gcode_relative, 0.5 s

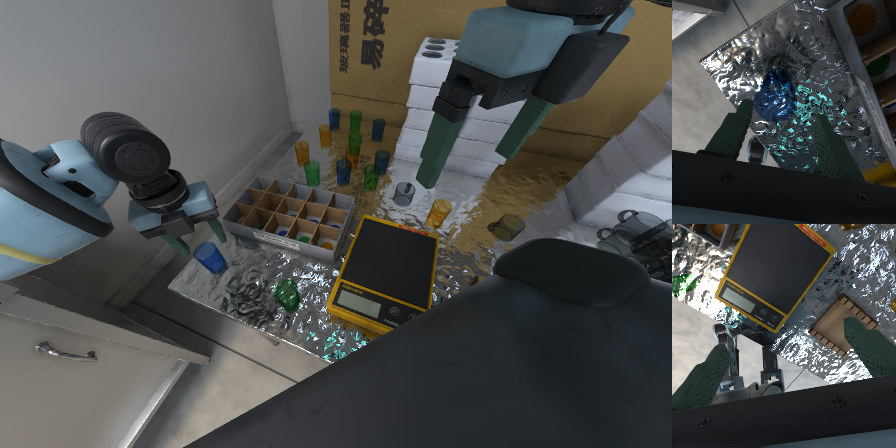R 327 -257 323, 0 0 -100, 0 -100 0, 110. L 538 97 103, 0 1 -100, 2 -100 -1, 58. Base. Head -26 52. Camera 204 -33 473, 56 -27 -79, -43 -90 0

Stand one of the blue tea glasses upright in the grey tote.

T2 G91 G1 X2.2 Y9.3 Z-6.9
